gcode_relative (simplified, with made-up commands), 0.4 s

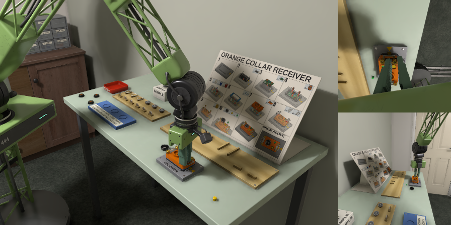R 867 -28 859, 0 0 -100, -26 -97 0, 15. Camera 1069 -729 1410, -30 84 -46, 94 33 -1

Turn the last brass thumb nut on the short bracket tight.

G91 G1 X0.0 Y0.0 Z0.0 A0.0 B0.0 C0.2 S0.4
